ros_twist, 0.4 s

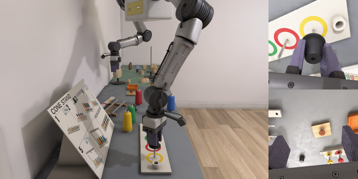R 110 -300 211, 0 0 -100, -57 -82 0, 94. L 290 560 94, 0 0 -100, 87 50 0, 29. Base. Camera 659 1133 497, -43 -86 -29, -89 45 -1

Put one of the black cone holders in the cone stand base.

right_twist: {linear: {x: 0.000, y: 0.000, z: 0.000}, angular: {x: 0.00, y: 0.00, z: 0.00}}
right_gripper: {position: 0.094}
left_twist: {linear: {x: 0.000, y: -0.001, z: -0.116}, angular: {x: 0.00, y: 0.00, z: 0.00}}
left_gripper: {position: 0.023}
cmd_vel: {linear: {x: 0.000, y: 0.000}, angular: {z: 0.000}}
